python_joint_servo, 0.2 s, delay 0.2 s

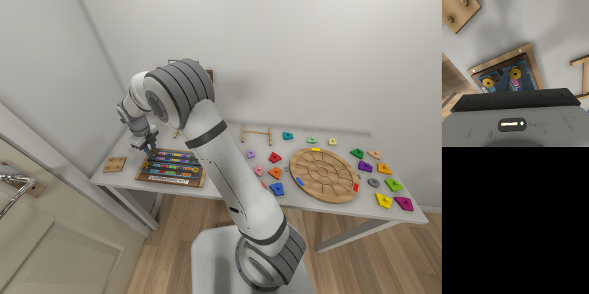R joints -39 36 90 0 53 163, 515 373 873, 1 0 -100, 83 -56 0, 23. Torso joints 415. Base. Camera 1 138 1444, 65 -10 -75, -15 -99 0
arm.servo_j([-0.687, 0.631, 1.577, -0.002, 0.924, 2.849])
arm.gripper.move(0.023)
torso.move(0.415)
base.move(0.000, 0.000, 0.000)

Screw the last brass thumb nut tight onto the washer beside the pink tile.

arm.servo_j([-0.687, 0.632, 1.574, -0.001, 0.928, 2.602])
arm.gripper.move(0.038)
